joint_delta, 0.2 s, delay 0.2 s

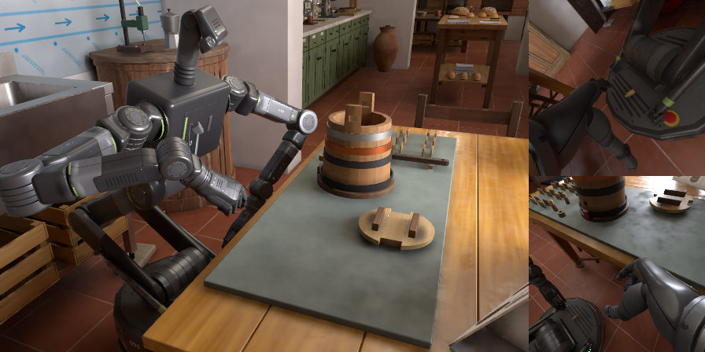R joints 68 84 -45 130 -70 59 -148, 383 -202 814, -39 48 -79, 89 41 -19, 39, tips 15 10 125, 15 83 126, 6 43 74, -10 40 66, -21 39 60. L joints 66 52 -133 116 2 -14 18, 157 157 415, -1 0 -100, 17 99 0, 96, tips 15 33 111, 21 -126 111, 4 -126 112, -12 -126 109, -28 -118 92. Torso joints 107. Base. Camera 978 -970 1315, -49 77 -41, 85 52 -2

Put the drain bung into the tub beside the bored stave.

R500500500500500500500501t500500500i500500500m500501500r499500500l500501499 L374370587409482433524500t500496502i500505503m500504502r500503502l500500500 B500500500
